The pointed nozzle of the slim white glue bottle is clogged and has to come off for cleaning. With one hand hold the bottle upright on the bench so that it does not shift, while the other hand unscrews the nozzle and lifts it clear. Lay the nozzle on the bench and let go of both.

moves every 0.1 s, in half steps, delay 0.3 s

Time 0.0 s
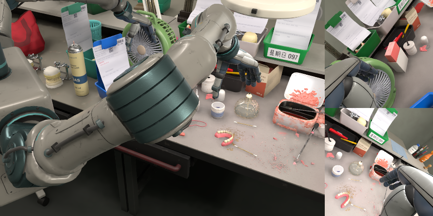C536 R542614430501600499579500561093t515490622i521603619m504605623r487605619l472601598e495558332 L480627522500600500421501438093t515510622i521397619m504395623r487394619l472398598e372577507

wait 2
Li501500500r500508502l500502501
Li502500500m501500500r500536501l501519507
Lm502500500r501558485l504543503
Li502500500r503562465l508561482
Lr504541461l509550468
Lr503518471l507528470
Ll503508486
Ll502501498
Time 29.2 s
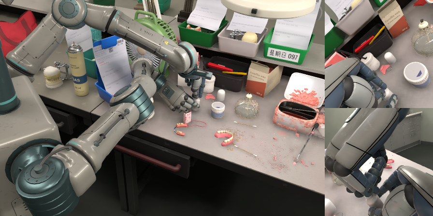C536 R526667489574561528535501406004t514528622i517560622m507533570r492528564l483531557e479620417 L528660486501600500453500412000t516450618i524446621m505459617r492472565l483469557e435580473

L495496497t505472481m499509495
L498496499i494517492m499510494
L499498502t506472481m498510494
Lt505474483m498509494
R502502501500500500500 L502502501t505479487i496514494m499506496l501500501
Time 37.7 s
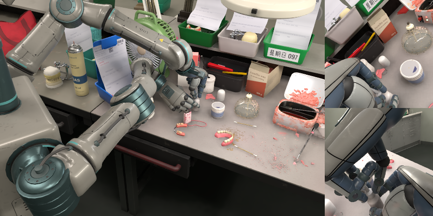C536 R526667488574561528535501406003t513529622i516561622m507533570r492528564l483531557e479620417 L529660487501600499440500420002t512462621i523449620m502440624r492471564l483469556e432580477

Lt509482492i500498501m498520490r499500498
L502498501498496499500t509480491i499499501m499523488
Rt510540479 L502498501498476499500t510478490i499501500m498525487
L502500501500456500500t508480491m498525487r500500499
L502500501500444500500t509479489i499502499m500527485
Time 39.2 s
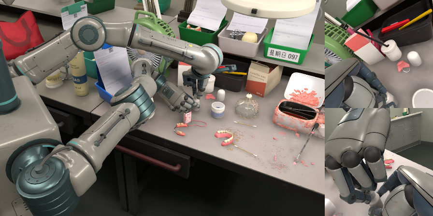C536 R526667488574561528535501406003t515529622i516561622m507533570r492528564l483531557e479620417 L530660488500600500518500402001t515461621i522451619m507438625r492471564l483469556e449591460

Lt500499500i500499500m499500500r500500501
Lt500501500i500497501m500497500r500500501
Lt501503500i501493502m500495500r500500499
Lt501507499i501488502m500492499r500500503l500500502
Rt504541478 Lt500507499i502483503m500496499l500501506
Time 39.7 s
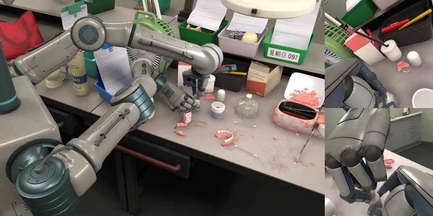C536 R526667488574561528535501406003t518528622i516561622m507533570r492528564l483531557e479620417 L530659487500600500518500402003t515463622i522452619m506438625r492471564l483469556e449591460

Li501486502m500500498r499499510l500500510
Rt500539479 Lt499502500i501494502l500500508
L498500499m500502499r499499505l500499508
L496498499r500499503l500499505
Rt499539479i508462481 L496496499500522500500t500499500m500501500r500499503l500498505
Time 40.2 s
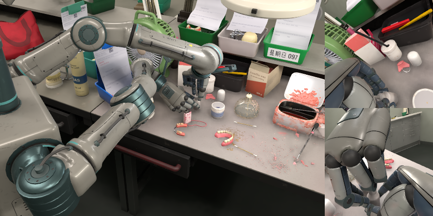C536 R526667488574561528535501406003t523529622i516561622m507533570r492528564l483531557e479620417 L530660488500600500518500402024t515472621i523434622m506433623r492471571l483469563e449591460

L498498499500562500500t500498500l500499502e455452540
L498498499500592500500t500497500r500499501l500499502
Rt499539479 L496500499499602498500e426458580
L499500498499604498500
L499502498498604499500e429510599
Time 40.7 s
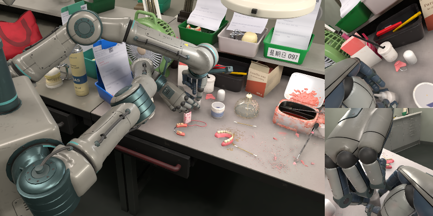C536 R526667488574561528535501406003t521529622i516561622m507533570r492528564l483531557e479620417 L529659488499600500498500400023t515473622i524435623m506434623r491469578l482468569e444585464

L498500499500602500500l500500501
L498502501499598498500e443560601
L499500502499582498500e458570584
L500500506501544498500
hold
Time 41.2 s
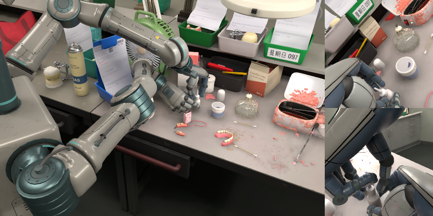C536 R526667488574561528535501406003t518529622i516561622m507533570r492528564l483531557e479620417 L529659487499600500412499452021t515470622i524435623m506434623r491469578l482468570e423587492

hold
hold
L500502500t500496500i500505500m500505500
Rt502539479 L502504499
Lt500496500m500505500
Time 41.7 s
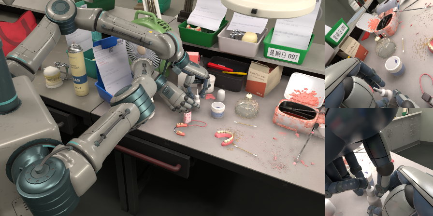C536 R526667488574561528535501406003t517529622i516561622m507533570r492528564l483531557e479620417 L529659487500600501402500479021t515470622i524435623m506434623r491469578l482468570e420592497

Lt500496500i500504499m500505500
Lt500501500i500504499m500505500
Lm500503500
Li500499500m500500499
hold
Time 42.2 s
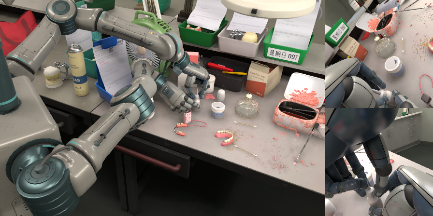C536 R526667488574561528535501406003t514529622i516562622m507533570r492528564l483531557e479620417 L529659487500600500402500478012t515467622i524440622m506440623r491469578l482468570e421592497

hold
hold
Lt500498500i500495501
Rt507538480 Lt501493498i500498500m500503499r500501499l501500499
Lt501488496i499501500m499505498r500501496l501501497
Lt501486495i499505499m499507497l502501496
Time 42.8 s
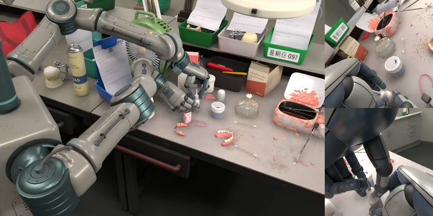C536 R526667488574561528535501406003t514530622i516562622m507533570r492528564l483531557e479620417 L529659487500600500402500478013t515469622i524441622m507441623r491469578l482468570e421592497

L500500500500496500500r500501496l502501496
L500500500498472501500m500508497r500501496l502500496
L500498500500444500500r500501496l501500496e524460457
L502498499502428501500r500501496l501501496
L502498501500428500500m499509496r500501496l501501496
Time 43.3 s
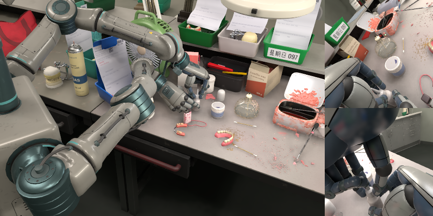C536 R526667488574561528535501406003t515529622i516562622m507533570r492528564l483531557e479620417 L529659487500600500403500474008t515464621i523441622m506441623r492470574l483469566e421592497

L502498501500454500500t504489497m499510496r500501496l501500496
L500498500502482501500
Lr500501496
Li500502500r500500496l500500498
L501498498500496500500
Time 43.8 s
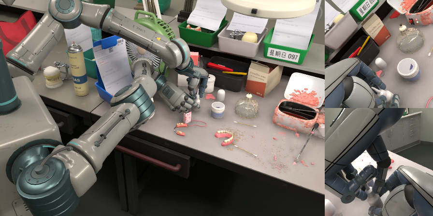C536 R526667488574561528535501406003t515529622i516562622m507533570r492528564l483531557e479620417 L529660487500600499428500430008t513464621i523442622m506441623r492471569l484470559e428583484

L502498501500470500500
L502498501500444500500t506490496i499503499r500500497l500499500e537494452
L502498499500432500500
L501500498500434500500
L501500498502458501500
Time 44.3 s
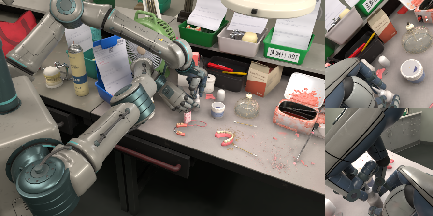C536 R526667488574561528535501406003t515529622i516562622m507533570r492528564l483531557e479620417 L529659487500600500445500417008t513464621i524441622m506442623r492471565l483469556e433581478

hold
hold
L498498499500488500500t507490497i499504499
L498498499500476500500e514510487
L498500499500468500500
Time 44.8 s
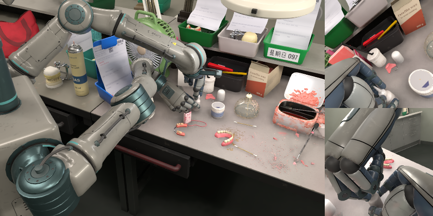C536 R526667488574561528535501406003t515530622i516562622m507533570r492528564l483531557e479620417 L529659487500600500473500404007t513464621i523441622m506442623r492472564l483469556e439582469

L496500499500464500500
L498500499500462500500
R500502500 L500500500499462502500
R500504500 L500500500499462502500t508490496i498506498m500506497
R500504500 L500500500500464500500
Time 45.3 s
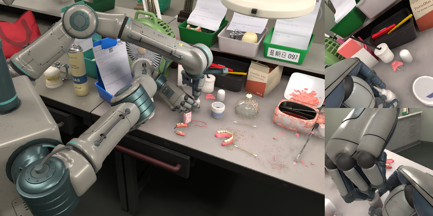C536 R526667488574561528535501406003t515530622i516562622m507533570r492528564l483531557e479620417 L528659487501600500501500400007t514463621i524440622m506443622r492472564l483469556e444586464

R500506500 L500500500500478500500t507489496i498508498m500505498
hold
hold
hold
hold
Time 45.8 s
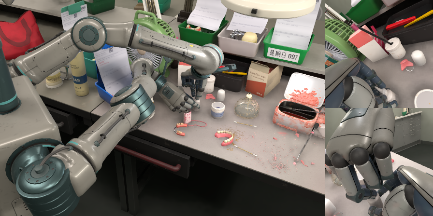C536 R526667488574561528535501406003t515529622i516562622m507533570r492528564l483531557e479620417 L528659487500600500525500403006t514463621i523439622m506445621r492472564l483469556e449591460

Lt503494498i499505499m500501500r500500499
Lt500499500i500499500m500499500r500500501
Lt500502500i500498500m500498500r499500500
Lt501504500i500496500m500496500r500500499
Lt501509500i500489501m500488501r500500503l500500502
Li500492500m500486501r500500505l500500508
Li500497500m500486501r499498509l499500510
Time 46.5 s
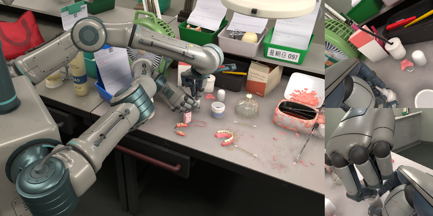C536 R526667488574561528535501406003t516529622i516562622m507533570r492528564l483531557e479620417 L528659487500600500525500403009t514465622i523438623m506445621r492472565l483469556e449591460

Lt500502500m500495500l499500505
Lm500500501r500499503l500500505
Lr500499503l500500505
L502500501r500499503l500499502
Lr500499503l500499502
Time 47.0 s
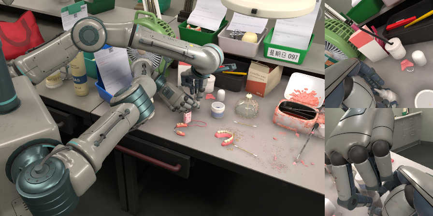C536 R526667488574561528535501406003t516529622i516562622m507533570r492528564l483531557e479620417 L528659487500600500525500403028t515473622i523431623m506430622r492470573l482469565e449591460

L502500501500522500500l500499502e483482516
L501500502500564500500l500499503
L499500502500596500500e432440565
L499500498500608500500
L501500496498610499500e424480594
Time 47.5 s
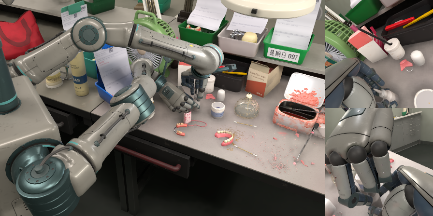C536 R526667488574561528535501406003t516529622i516561622m507533570r492528564l483531557e479620417 L529659487500600500519500402027t515473622i523432623m506432623r492469577l482468568e448590461

L502502499498608499500
L500504500498606499500e432534602
L500504500498600499500e441562600
L499502502499582498500
L500502506499546498500
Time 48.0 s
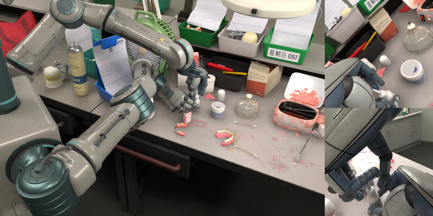C536 R526667488574561528535501406003t516529622i516562622m507533570r492528564l483531557e479620417 L529659487499600500424499435027t515473622i523432623m506432623r492469578l482468570e426584487

hold
hold
L500500500500500500500
L499502502502500499500t500496500i500507499m500506499e497502503
L498502499515500491500e492490498
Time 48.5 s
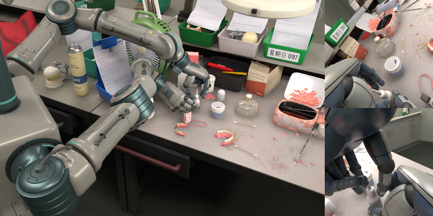C536 R526667488574561528535501406003t516529622i516561622m507533570r492528564l483531557e479621417 L529659487500600500402500478027t515473622i523432623m506432623r492469578l482468570e421592497

L497504497520500487500t500496500m500505500
L499500496513500491500t500496500i500503500m500504500
Lt500496500m500504500
L499502502t500496500i500502500m500505500
Lt500496500i500503499
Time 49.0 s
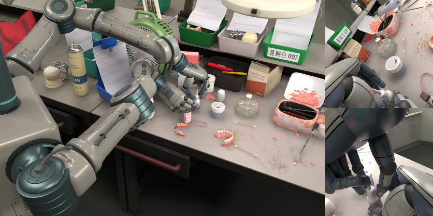C536 R526667488574561528535501406003t516529622i516561622m507533570r492528564l483531557e479621417 L529659487506599509403507479017t515470622i523438622m506437622r492469578l482468570e419590497

Lt500499500i501500500m500500499
Lt501495498i500501500m500502498r500500498l501500499
Lr500501496l501501496
Li499502500m500504499
Lt500495499i500502500r500501496l501501496
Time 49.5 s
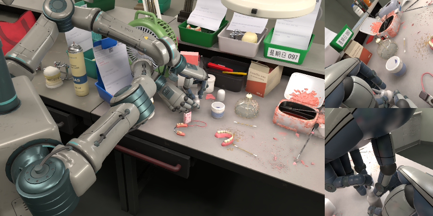C536 R526667488574561528535501406003t516529622i516562622m507533570r492528564l483531557e479621417 L528659487507599510403509479011t515466622i524440622m506440622r492469578l482468570e419590497

Rt503538480i508461480 Lt500494498i500503499m500505498r500501496l501500496
Lt500492497m500505498r500501496
Lr500501496l501500496
Li499503499m499506498r500501496l501500496
Lr500501496
L502500501500496500500t501488496i499505499m499508497r500501496l501500497
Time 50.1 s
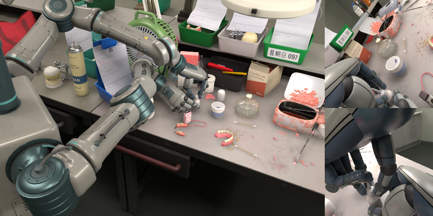C536 R526667488574561528535501406003t516529622i516561622m507533570r492528564l483531557e479621417 L528659487507599510403509479009t515465621i524441622m507441622r492471571l483469562e419590497

L502500501500482500500t502479491i498510497m500512494r500500497l500500499
L502500501500464500500t503474488i498512496m499514493r500500497l500500499
L502500499500442500500t503475488r500500497
L502500501502436501500m499514493l501500499e544470441
L502498501502460501500t506474488m501515493r500500497
Lt507474487i498511496m501516492
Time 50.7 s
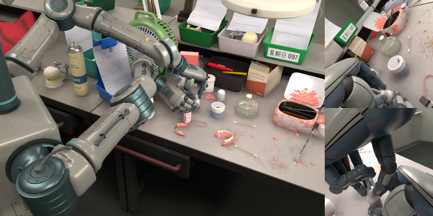C536 R526667488574561528535501406003t516529622i516561622m507533570r492528564l483531557e479621417 L528659487505599511407509466007t514464621i523443622m506442622r492471566l483469558e421587493

Lt507479490i498508497m499514493
Lt506480491i498507498m497513494
L502500499500492500500t506477489i497508497m496515492
L502500501500470500500t507473487i497511496m499517491
L502500501500450500500t509470484i497514495m500519490
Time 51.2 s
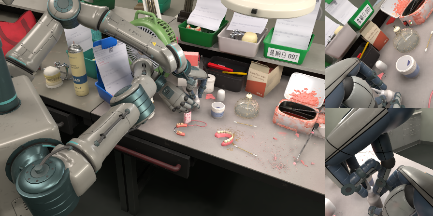C536 R526667489574561528535501406003t515529622i516561622m507533570r492528564l483531557e479620417 L528659487502599512421509440006t513463621i525444621m509441623r493472564l483469557e427583485

L502500501500442500500t510466480i497515494m499521488e545500446
L502500501500450500500m496522487
L501500502502470501500t512467480
Lt514468481m499522487
hold
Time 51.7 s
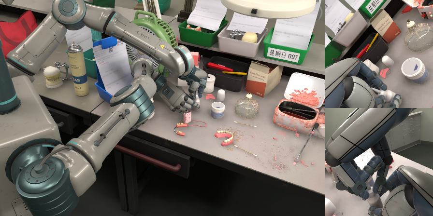C536 R526667488574561528535501406003t515529622i516561622m507533570r492528564l483531557e479620417 L528660487498599512443509418003t511462620i525446621m506441623r493472564l483469557e434582477

hold
L502500501500482500500t515468480i494513495
L502498501500464500500
R501506498 L502500499499472502500
Lt516467479m498523486
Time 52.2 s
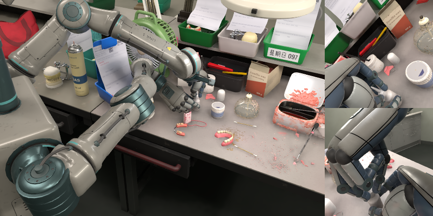C536 R526667489574561528535501406003t514529622i516561622m507533570r492528564l483531557e479620417 L528660487497599512455509411002t510461620i526447621m506442623r493472564l483469557e438583472

hold
Rt507538480 Lt519466479
L500500500500496500500
L502500501500480500500t519466478m498524485
L501500502500466500500e526522478
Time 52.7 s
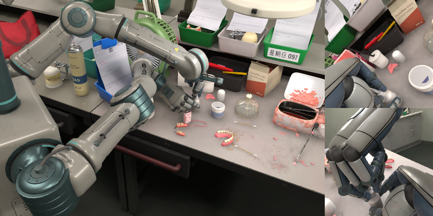C536 R526667489574561528535501406003t513529622i516562622m507533570r492528564l483531557e479620417 L529660487494599511470509405003t509462620i523447621m506441623r493472564l483469557e441584468

L501500502500474500500
Lt521465478i498511496
hold
hold
L502500501500478500500t521465477i496511495m498525484
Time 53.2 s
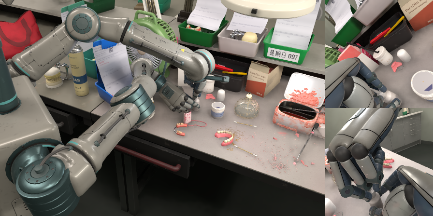C536 R526667489574561529535501406003t513530622i517562622m507533570r492528564l483531557e479620417 L529660487493599510486509401002t508462620i523448620m506441623r493472564l483469557e445587465

Rt508538480 L502498501500462500500
L502498501499472502500
hold
hold
Lt515469481i497518493m499521487
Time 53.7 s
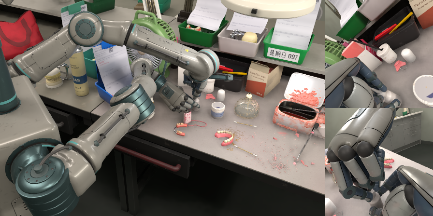C536 R526667489574561529535501406003t513530622i517562622m507533570r492528564l483531557e479620417 L529660487492599508502508400003t509462620i523447621m506441623r493472564l483469557e449591461

L502502501502498501500t500482491i499518494m500504498
L502502501500484500500t494507504i501502499m501489508r500500499
L502502501500470500500t493516507i501495501m501484510r500500501
L502502501500466500500t493517506i500492501m501485507r499500500
L500502500500468500500t494515505i500492501m501485506r500500499
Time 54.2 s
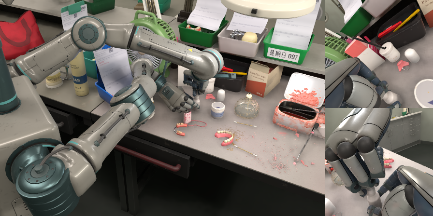C536 R526667488574561528535501406003t518529622i516561622m507533570r492528564l483531557e479620417 L529659487491599508504509400000t531446613i522443622m504463610r493472564l483469557e449592461

L500506500500482500500t490522505i500491501m500480507r500500503l499500506
Lt489519503i501496500m500474507r499498509l499500505
Lt491512502i501498500m501470508l499499510
L501506502499500502500t496502501m501483504r499499506l500500504
L499500502t499497500m501500500r500498505l500499506
